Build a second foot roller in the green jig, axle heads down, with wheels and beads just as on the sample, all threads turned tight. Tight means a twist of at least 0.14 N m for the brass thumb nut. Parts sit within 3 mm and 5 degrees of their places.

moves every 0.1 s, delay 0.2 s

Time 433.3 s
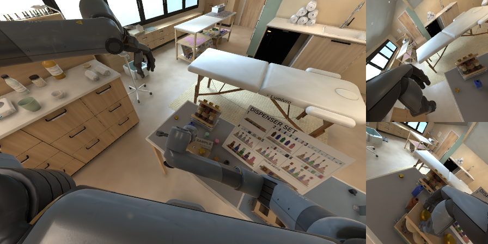C552 R506638327501600500544500590038t517519623i526573624m506574624r487541560e573612264 L462570374501600500458501409041t517482623i526425624m506425624r487460567e389521286

R501500499500451501500r500500504e552476500
R501499499500448500500r500500503
R501499499500447500500r500500502
R500499500499448501500
R500499500499448501500
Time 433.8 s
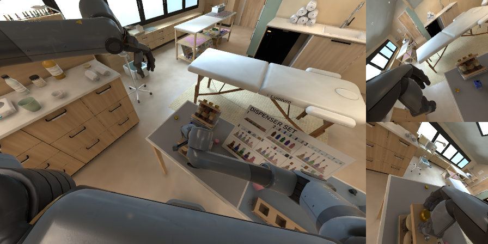C552 R506638327502600500459501591040t517518623i526575624m506575624r487540566e596599265 L462569374500600500458501409041t517482623i526425624m506425624r487460567e388521286

R500499500500448501500
R501499500499450501500
R502499501499452501500
R501499502499452501500
R499498501499450501500
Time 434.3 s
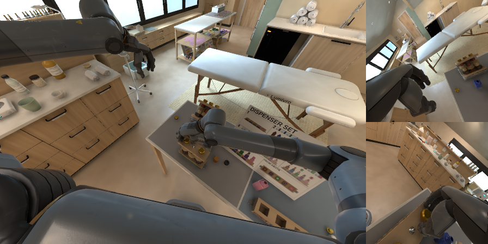C552 R506638327502600500402502519040t517518623i526575624m506575624r487540567e604576278 L462569374500600500458501409041t517482623i526425624m506425624r487460567e388521286

R498498500499448501500
R499498500499447500500
R499499500499447500500
R499499500499448500500
R499499499499460499500
